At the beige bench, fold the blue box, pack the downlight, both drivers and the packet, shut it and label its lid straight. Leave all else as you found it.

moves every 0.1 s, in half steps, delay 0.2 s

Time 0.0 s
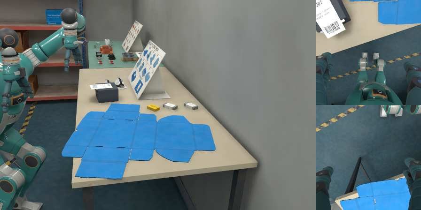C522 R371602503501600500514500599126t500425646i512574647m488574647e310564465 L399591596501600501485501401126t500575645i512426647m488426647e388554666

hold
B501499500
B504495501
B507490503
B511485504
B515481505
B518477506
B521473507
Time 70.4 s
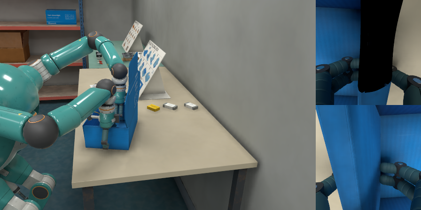C522 R457642496501600503507497600030t500477628i512524629m488524629e422596429 L461644560501600499506501600005t500512627i512490629m488490629e423565621

R502498494507500501500t500504499i500495499m500495499
R502498491506500499500t500504499i500495499m500494499
R502498491506500499500t500504499i500494498m500493498
R502498494508500499500t500504499i500493498
R502498497508500499500t500504499i500492497m500492497
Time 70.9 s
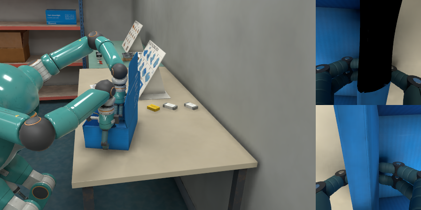C522 R457642495501600509507491599023t500482627i512523630m488523631e420596426 L461644559501600499506501600005t500512627i512490629m488490629e424565621

R502498497507500501500t500504499i500491497m500491497
R503498500507500501500t500505499m500491497
Rt500505498i500491497m500491497e495496493
Rt500507498i500492497m500491497
Rt500507497i500492497m500491496
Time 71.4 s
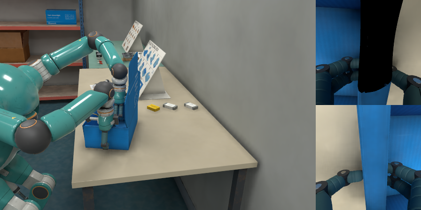C522 R457642495501599514507486599018t500484627i512519630m488519630e418597424 L461644559501600499506501600005t500512627i512490629m488490629e424565621

Rt500508497i500492497m500491496
Rt500509496i500492497m500491496
Rt500510496i500492497m500491496
R503500502503500500500t500511495i500492496m500491496
R502500504504500501500t500511494i500492496
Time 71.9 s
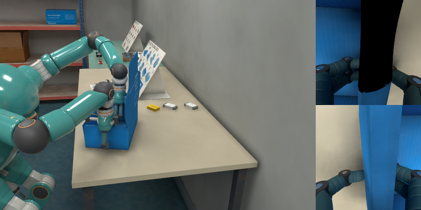C522 R457642495501599514507485599011t500486627i512514630m488514630e418596424 L461644560501600499506501600005t500512627i512490629m488490629e423565621

R502498507506500499500t500512494i500492496m500492496
R502498507506500499500t500512493i500492497m500492496
R502498507506500499500t500513493
Rt500513492
hold
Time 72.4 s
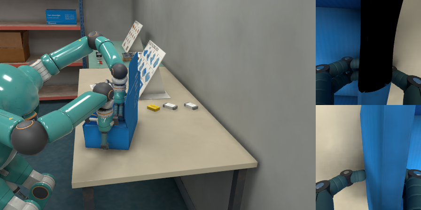C522 R457641494502598518507482598006t500488628i512511630m488511630e417597422 L461644560501600499506501600005t500512628i512490629m488490629e423565621

Rm500491495
hold
R502502507494498501500t500510494i500494497m500493497
R503508502476498501500t500508495i500496498m500496498
R503514500468500502500t500506496i500498498m500497498
R503520500479500501500t500505497i500499499m500498499
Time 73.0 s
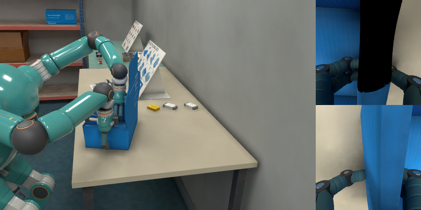C522 R457642494501599511506489599005t500489628i512511630m488511630e419596425 L461644559501600499506501600005t500512628i512490629m488490629e424565621

R503528500492500501500t500504498m500499500
R503534500496500502500t500503500i500500502m500500501
R502534501
Rt500501502i500498500m500498500
Rt500501501
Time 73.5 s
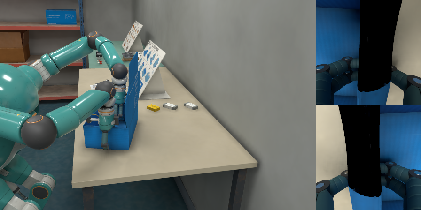C522 R457644494502600501507499600006t500489626i512512630m488512630e421596429 L461644560501600499506501600005t500512628i512490629m488490629e424565621

Rm500498499
hold
R504502501500500500500 L504504501500500500500
hold
R503506500 L503506500
Rt500502500m500497499
hold
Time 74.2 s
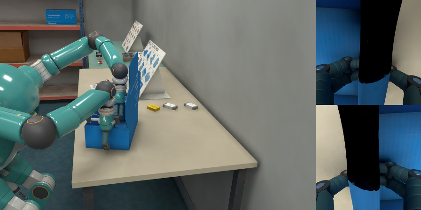C522 R457644494502600501506499600006t500489627i512512630m488512630e421596428 L461644560501600499506501600006t500512628i512490630m488489630e423565621

R500500500500500500500 L500500500
Ri500497499
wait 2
Ri500498499m500498499 Lt500498500i500501500m500501500
Rt500501500i500500499m500499500 Lt500499500m500501500
Rt500499500i500501500m500501500 Lt500501500i500499500m500499500
Rt500497500i500503500m500503500 Lt500503500i500497500m500497500
Rt500496500i500504500m500504500 Lt500504500i500496500m500496500
Rt500493501i500506500m500506500 Lt500507501i500493500m500493500
Rt500488501i500510500m500511500 Lt500511501i500488500m500489500
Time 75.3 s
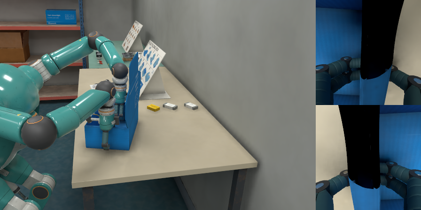C522 R457643494502600501507498600011t500486628i512515631m488514630e421596428 L461644559501600499506501600011t500515629i512487630m488487630e423565621

Ri500509500m500509500 Lm500490500
Lt500506501
Rt500497501
Lt500501499
Lt500500499
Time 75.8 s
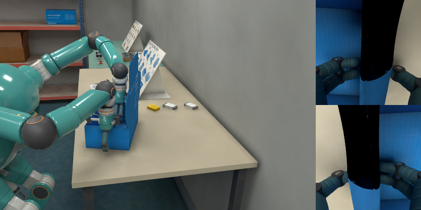C522 R457643494502600502506498600034t500474629i512525631m488525631e421596428 L461644559501600499506501600034t500526630i512475630m488475630e423565621

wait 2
R500496500499500502500 L502496501
R499482502496500505500 L500480503502502501500
R498460503 L501460506
R499438502 L500440503
R498428499e495450506 L500426500e492486501
R501422498e491430508 L500422500e482470496
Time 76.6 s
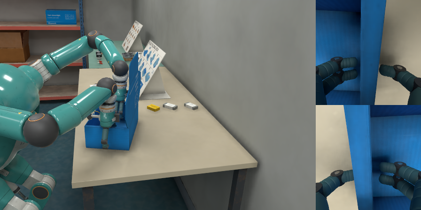C522 R457637494500600500506500600034t500474630i512525631m488525631e422592430 L461638560500600500507500600034t500526629i512475630m488475630e422562622

R501422498e487428510 L502424501e484470495
R500422500e486430512 L500422500e492486497
R500436500e486442512 L500436500e497492498
R500466500 L500466500e500496497
R500492500498500499500
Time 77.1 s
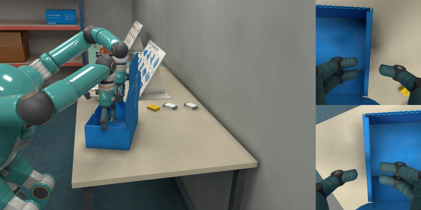C522 R457616494500600500506500600034t500474630i512525631m488525631e418574433 L461617560500600499507501600034t500526629i512475630m488475630e418557622

hold
R502500501
L500500500t500502501i500498501m500498501
Lt500516508i500484509m500484509
Lt500541510i500456512m500456512
